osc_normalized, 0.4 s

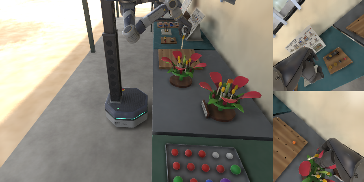R 488 -386 1128, 0 0 -100, 99 12 0, 3, tips 15 34 124, 16 58 126, 6 45 65, -10 41 58, -22 41 52. L 370 370 1112, -1 0 -100, -100 0 1, 11, tips 17 -28 107, 17 -65 108, 6 -43 74, -10 -40 66, -21 -39 59. Base. Camera 272 -1591 1519, -8 81 -58, 100 9 -2

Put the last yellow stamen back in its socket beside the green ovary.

[0.077, -0.453, -0.318, 0.010, -0.008, -0.140, 1.00, 0.000, 0.000, 0.000, 0.000, 0.000, 0.000, 0.000, 0.000, 0.000, 0.000, 0.000, 0.000, 0.000, 0.000, 0.000, 0.000, -0.002, 0.001, 0.000, 0.000, 0.000, 0.76, 0.000, 0.000, 0.000, 0.000, 0.000, 0.000, 0.000, 0.000, 0.000, 0.000, 0.000, 0.000, 0.000, 0.000, 0.000, 0.000, 0.000, 0.000]
